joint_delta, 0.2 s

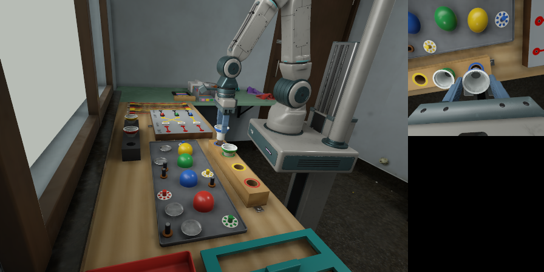R joints -12 8 0 143 -1 29 7, 345 57 124, 0 -1 -100, 9 -100 1, 57. Torso joints 497. Camera 525 828 408, -13 -91 -39, -99 11 8

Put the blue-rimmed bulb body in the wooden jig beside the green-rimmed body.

R500538500510499451501495
